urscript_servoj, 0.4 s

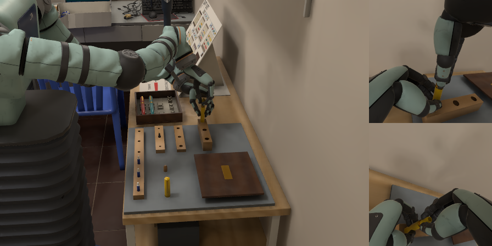R joints 80 5 -66 61 78 -124 147, 553 44 109, -1 1 -100, 78 -63 -1, 2, tips 12 31 104, 20 46 105, 5 45 105. L joints 27 14 -13 88 66 -58 48, 553 49 67, -1 -82 -57, -100 1 0, 6, tips 12 -30 104, 20 -50 106, 5 -48 105. Torso joints 285. Base. Camera 392 -1082 661, 8 87 -48, 100 -9 0
servoj([1.3947, 0.0930, -1.1491, 1.0629, 1.3554, -2.1604, 2.5714]) # right
rq_move(250) # right
set_thumb([0.012, 0.031, 0.104]) # right
set_index([0.020, 0.046, 0.105]) # right
set_middle([0.005, 0.045, 0.105]) # right
servoj([0.4773, 0.2422, -0.2319, 1.5297, 1.1592, -1.0133, 0.8364]) # left
rq_move(235) # left
set_thumb([0.012, -0.030, 0.104]) # left
set_index([0.020, -0.050, 0.106]) # left
set_middle([0.005, -0.048, 0.105]) # left
set_torso([0.285])
set_base([0.000, 0.000, 0.0000])

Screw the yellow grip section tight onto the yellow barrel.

servoj([1.4043, 0.0643, -1.1454, 1.0167, 1.3766, -2.2049, 2.6283]) # right
rq_move(255) # right
set_thumb([0.014, 0.036, 0.103]) # right
set_index([0.019, 0.042, 0.104]) # right
set_middle([0.005, 0.043, 0.105]) # right
servoj([0.4758, 0.2417, -0.2321, 1.5288, 1.1595, -1.0116, 0.8340]) # left
rq_move(255) # left
set_thumb([0.014, -0.039, 0.101]) # left
set_index([0.019, -0.044, 0.104]) # left
set_middle([0.005, -0.044, 0.103]) # left
set_base([0.000, 0.000, 0.0001])
